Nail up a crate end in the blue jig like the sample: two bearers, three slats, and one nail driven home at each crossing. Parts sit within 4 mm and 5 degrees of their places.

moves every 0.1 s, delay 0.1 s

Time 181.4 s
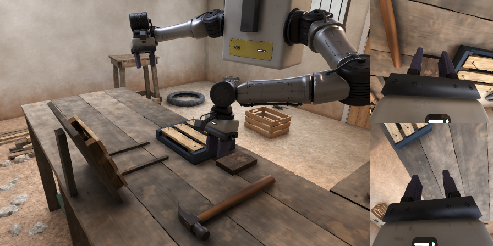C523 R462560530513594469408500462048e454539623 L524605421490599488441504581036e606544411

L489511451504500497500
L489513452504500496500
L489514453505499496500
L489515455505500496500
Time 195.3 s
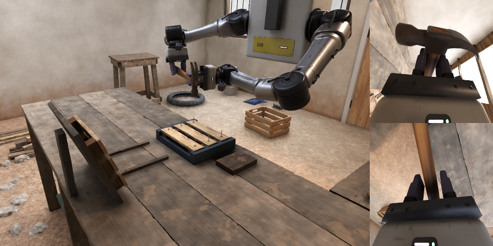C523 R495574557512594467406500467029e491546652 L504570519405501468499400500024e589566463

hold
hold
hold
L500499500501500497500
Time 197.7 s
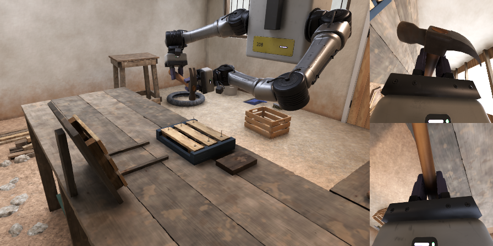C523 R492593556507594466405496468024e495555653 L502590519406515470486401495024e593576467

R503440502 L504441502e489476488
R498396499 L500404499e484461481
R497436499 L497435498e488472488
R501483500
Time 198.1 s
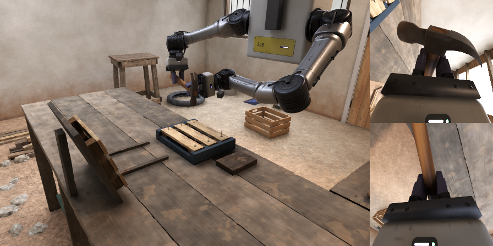C523 R494580557507594466405496468024e492547653 L503577519406516470485401495024e589567464

R504500502 L504499501
L501498500499500501500
R497528499 L497527498
R498591498501500498500 L498591498500500499500e518539516
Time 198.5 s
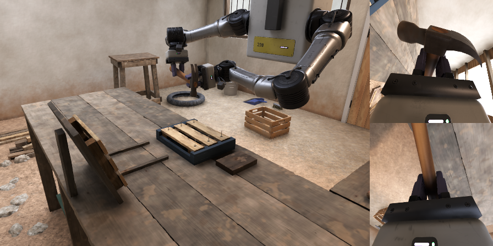C523 R494576557507594466405495468024e492546653 L503573520406516470485401495024e588565463

R505594500501500497500 L505594500e517537518
R507491502 L507490502e498495498
R500417500 L502422500501499498500e486467484
R495487498 L495487498e499497498
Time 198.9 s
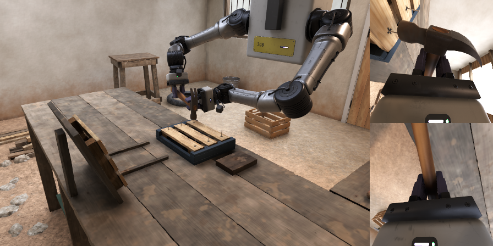C523 R495590557508594466405497468024e493549653 L504586520406517470484401496024e590569464

R498584499 L498584499e515536519
R508543503501500498500 L508543503e508518508
R506429503 L507429503e487470485
R496438500 L499439501e492478488
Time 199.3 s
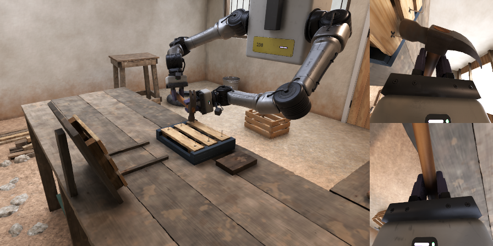C523 R496597557509594466405498469025e493551653 L504594519406518470483402495023e591571465

R494545499 L494543499e509519510
R505583502 L504582501e515534517
R511492504 L510490503e498496498
R499412501 L499410500e484463482
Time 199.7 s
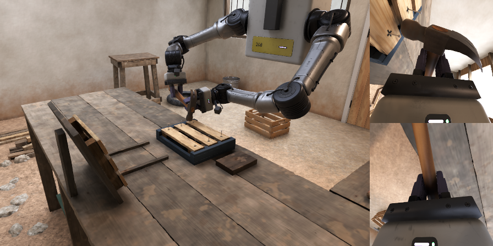C523 R496604557509594467405498469025e495554654 L504601519406518470482402495023e592574467

R490476499 L493475500e497492496
R497583499 L498582500e516534517
R510557503 L511556503e511523509
R508444503 L509442503e490476487
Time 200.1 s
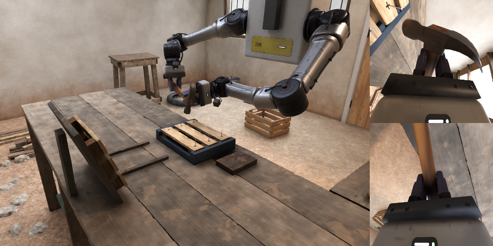C523 R494606556510594467405499469025e495556653 L503602519406517470484401495023e593577468

R493424499 L494425499502500500500
R491522498500500499500 L491521498e505509505
R503589501 L503589500501501499500e517536518
R512516504 L512515504e503506502
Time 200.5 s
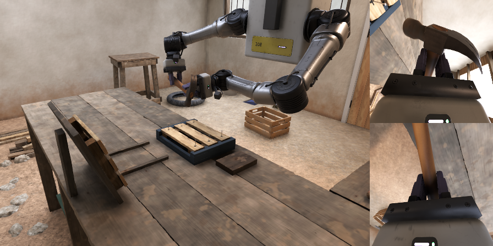C523 R492599556510594467405499469025e495557653 L501596518406519470482402494022e594577468

R502414502 L503413502e484464482
R490455498 L492456498e494484491
R494569498 L493569498e513529515
R509574502501500498500 L508574502501501499500
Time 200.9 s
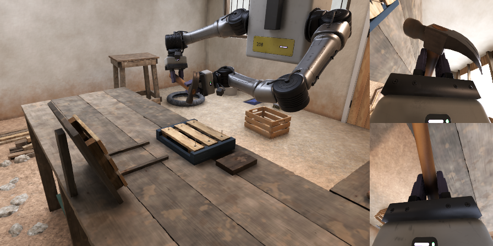C523 R491591555509594467405498469025e495555653 L500588518407518469482402495022e593575467

R511467504 L511465504500500499500e494486492
R495415500 L497418499e486467484
R489498498 L490498498e501501501
R500590499 L499590499501501500500e517536518
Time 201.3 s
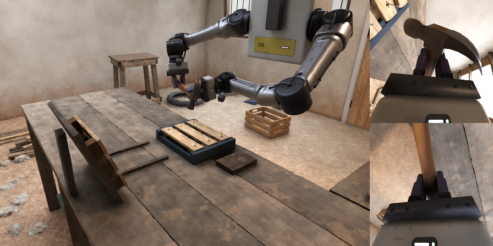C523 R492585556510594467405499469025e493551653 L501581519407518469482402495022e591572466

R512538503 L512538503e507515506
R506425502 L506424502e486468484
R491438499500499500500 L492439498503500500500e491477488
R491547498 L491547496e509520511
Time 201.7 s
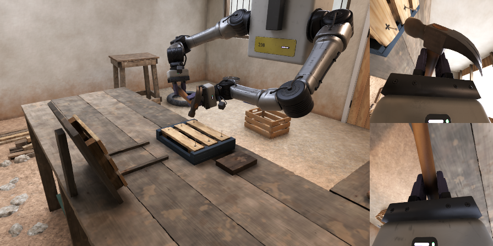C523 R494585556510594467405499468025e493550653 L504582519407519470481402495022e590569465

R506584502 L505584501e516535517
R513490504500499501500 L513489503499500501500e499497498
R500400501500499503500 L501403500500499501500e483461481
R491416499 L492417497e485467486
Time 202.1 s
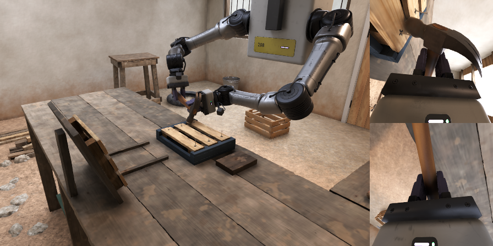C523 R497599557511594467405500468026e495554653 L506596520407519470481402495022e593575467

R497473500 L497473498
R507501502500500499500
L504501500
L496499498499500502510
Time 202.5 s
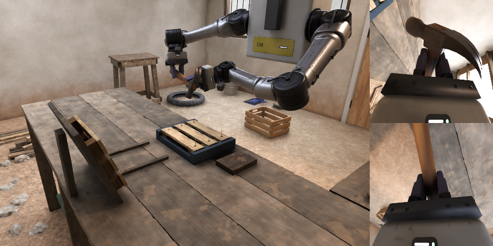C523 R495578557509594467405498468025e492547652 L504575520406519470482402495022e589567463

L495499498500500501507
L500501499500500500500
hold
hold
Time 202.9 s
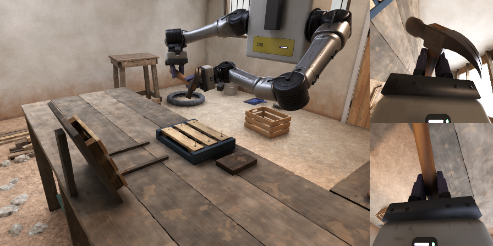C523 R495578557509594467405498468025e492547653 L504575519406518470483402494030e589567463

hold
R499500501500500499500 L498500499
R501500501502500493500 L495501498
R501499501504499488500 L491501497
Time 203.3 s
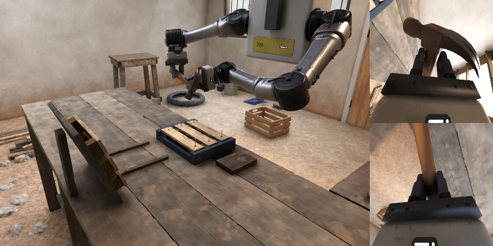C523 R494578557511594467405500469025e492547652 L503575519406518470483402494030e589567463

R501499500505498485500 L492499497
R502499500505498485500
R504500500505498485500 L501499500
R504500501505497485500 L502499501
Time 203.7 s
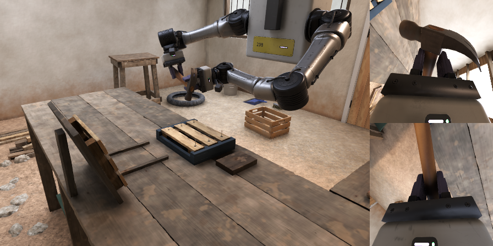C523 R494578557530591473407522471026e491549649 L501576519406518470483402494030e589567464

R503500500505497485500 L501498500
R502500500504498486500
R502500500
R502500500501498497500
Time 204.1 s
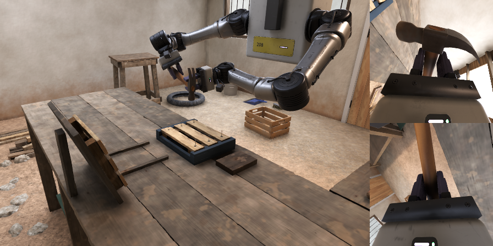C523 R495577557549585479414542472026e490550646 L502575519406518470483402494030e589567463

hold
L499499500499500501470
hold
hold
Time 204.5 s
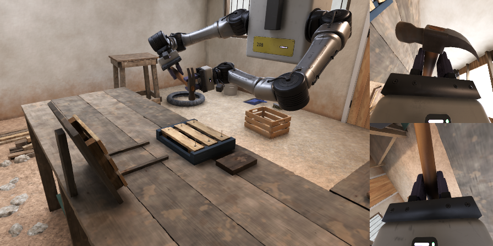C523 R495577557549584479414543473026e490550646 L502575519406518469483402495030e589567464

L498499500500501500500
hold
R501500500
hold
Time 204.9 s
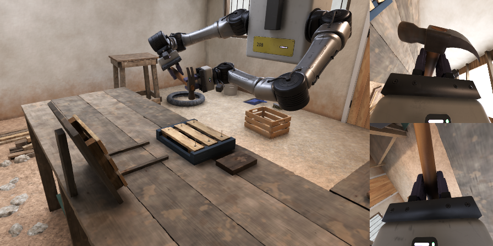C523 R495577557549584479414543473025e490550646 L502575519406518470483402494024e589567463

hold
R501500500500498500515
L499499500
hold
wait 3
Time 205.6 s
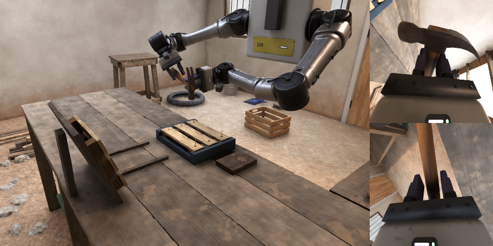C523 R496577557550584480415543471040e490551646 L502575519406518470483402495024e589567463

hold
R499500499499500503500
R499500499497500507500
R498500499496500511500
